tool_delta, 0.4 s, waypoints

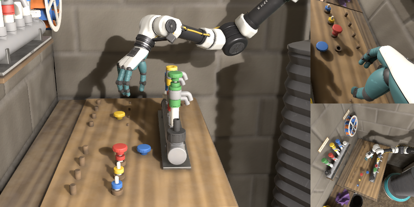R -71 384 1231, 0 100 -2, -68 -1 -73, 54, tips 15 12 124, 24 81 125, 6 81 125, -10 40 66, -22 39 59. Base. Camera 552, 0 33 94, 100 0 0

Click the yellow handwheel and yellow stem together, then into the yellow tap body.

R373447597501499528501t500501500i500500500m500499500r500500499l500500500 B500500500
